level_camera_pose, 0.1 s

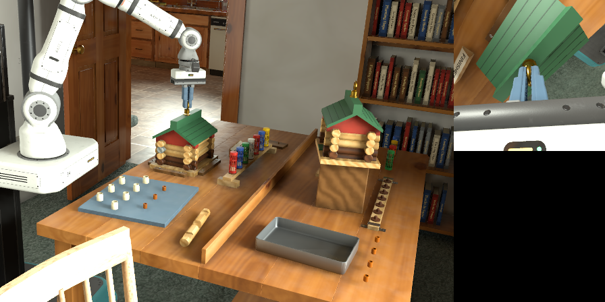R -110 436 1791, 0 100 0, -92 0 -40, 5. Base. Camera 654, 2 32 95, 100 -6 0
R472609698500600500408500460005 B500500500

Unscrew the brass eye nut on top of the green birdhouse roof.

R472609698500600500440500420000
